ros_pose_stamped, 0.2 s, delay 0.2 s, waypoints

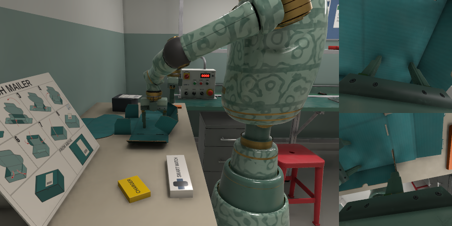R 353 -204 92, 4 0 -100, 2 -100 0, 0. L 425 -62 15, 0 0 -100, -100 -1 0, 74. Base. Camera 334 938 361, 2 -96 -28, -100 -3 1
right_pose: {position: {x: 0.3528, y: -0.2041, z: 0.0917}, orientation: {x: 1.000, y: 0.010, z: 0.021, w: 0.001}}
right_gripper: {position: 0.0000}
left_pose: {position: {x: 0.4255, y: -0.0618, z: 0.0148}, orientation: {x: -0.710, y: 0.705, z: 0.001, w: 0.002}}
left_gripper: {position: 0.0742}
base: {forward: 0.0000, left: 0.0000, turn_left: 0.000}

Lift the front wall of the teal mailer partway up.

right_pose: {position: {x: 0.3979, y: -0.2048, z: 0.0796}, orientation: {x: 1.000, y: 0.010, z: 0.006, w: 0.002}}
left_pose: {position: {x: 0.4248, y: -0.0615, z: 0.0047}, orientation: {x: -0.710, y: 0.704, z: 0.000, w: 0.004}}
base: {forward: 0.0002, left: -0.0002, turn_left: 0.000}
